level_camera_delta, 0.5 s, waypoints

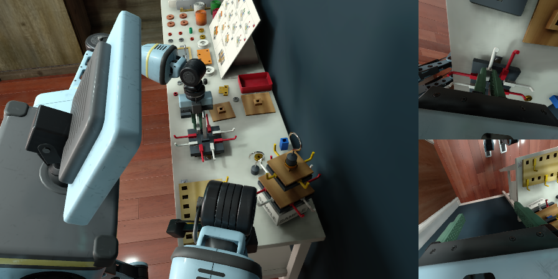R 13 655 266, 0 100 0, -13 0 99, 110. L -72 923 887, 2 98 -17, 99 0 13, 11. Base. Camera 1837, -3 75 66, 100 3 0

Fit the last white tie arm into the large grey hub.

L500511500500500500489 B500500500
